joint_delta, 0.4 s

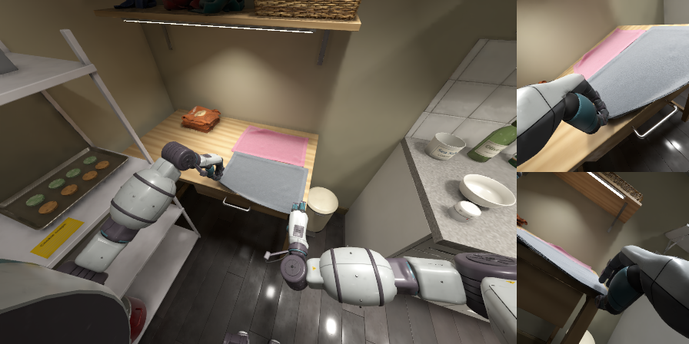R joints 63 37 -111 116 -47 -98 111, 546 -67 830, 75 -5 -65, 65 -5 76, 30, tips 21 33 153, 30 83 154, 6 84 154. L joints 23 38 -8 113 39 -74 4, 628 320 882, 1 0 -100, -96 29 0, 0, tips 21 -55 150, 29 -67 153, 5 -69 154. Torso joints 531. Base. Head 12 48. Camera 152 16 1506, 66 14 -74, 21 -98 0

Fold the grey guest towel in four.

R502501504495503508502498t501502500i500498500m500498500 Lt503481492i500514494m501508496 B500500500
